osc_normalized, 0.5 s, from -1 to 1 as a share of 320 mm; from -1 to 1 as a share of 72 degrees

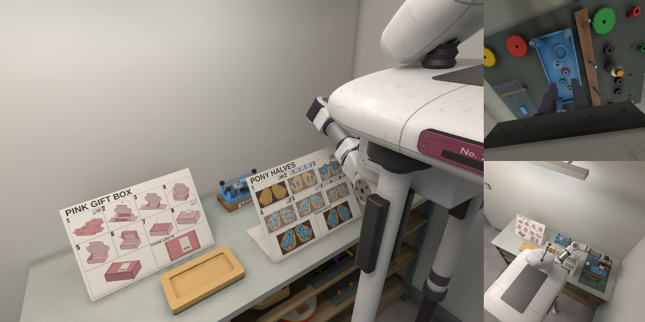R 654 -434 98, -1 0 -100, -100 -5 1, 27. Base. Camera -141 544 730, 81 -35 -46, -44 -89 -9

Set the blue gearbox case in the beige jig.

[0.001, -0.004, -0.051, -0.001, -0.001, 0.015, 0.51, 0.000, 0.000, 0.000]
